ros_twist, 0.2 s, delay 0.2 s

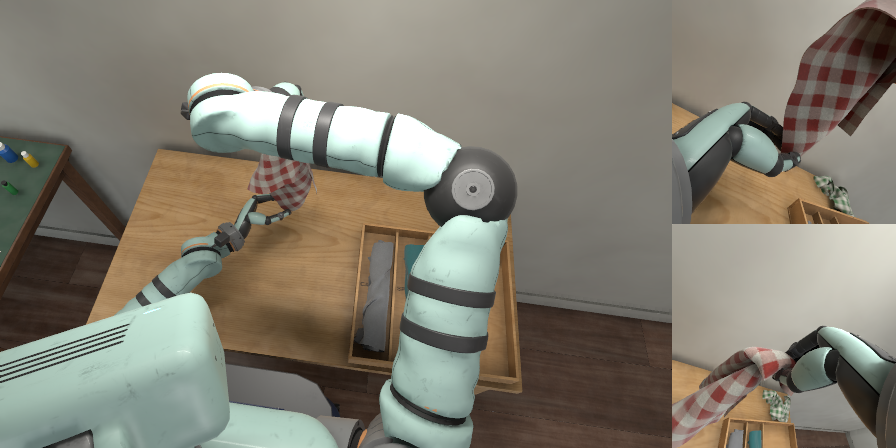R 504 -20 447, 19 -9 -98, 89 -41 21, 0, tips 12 40 102, 17 48 105, 4 44 104. L 500 3 179, 25 -97 -4, -97 -25 0, 10, tips 13 -30 104, 17 -50 105, 4 -54 105. Base. Camera 52 -138 985, 47 3 -88, 14 -99 3

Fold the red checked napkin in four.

right_twist: {linear: {x: 0.000, y: 0.000, z: 0.000}, angular: {x: 0.00, y: 0.00, z: 0.00}}
right_gripper: {position: 0.000}
right_thumb: {thumb_x: 0.000, thumb_y: 0.000, thumb_z: 0.000}
right_index: {index_x: 0.000, index_y: 0.000, index_z: 0.000}
right_middle: {middle_x: 0.000, middle_y: 0.000, middle_z: 0.000}
left_twist: {linear: {x: 0.000, y: 0.000, z: 0.000}, angular: {x: 0.00, y: 0.00, z: 0.00}}
left_gripper: {position: 0.014}
left_thumb: {thumb_x: 0.000, thumb_y: 0.000, thumb_z: 0.000}
left_index: {index_x: 0.000, index_y: 0.000, index_z: 0.000}
left_middle: {middle_x: 0.000, middle_y: 0.000, middle_z: 0.000}
cmd_vel: {linear: {x: 0.000, y: 0.000}, angular: {z: 0.00}}
